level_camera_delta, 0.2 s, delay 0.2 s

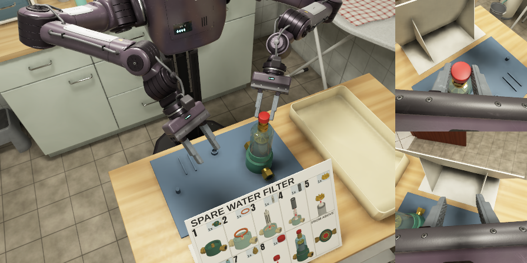R -26 719 510, 50 71 -50, -71 0 -70, 50. L 145 781 680, -25 62 -75, -95 0 31, 33. Base. Camera 1046, -5 78 63, 100 7 0

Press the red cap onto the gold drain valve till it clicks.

R500501499500500500500 L500514501502500500490 B500500500
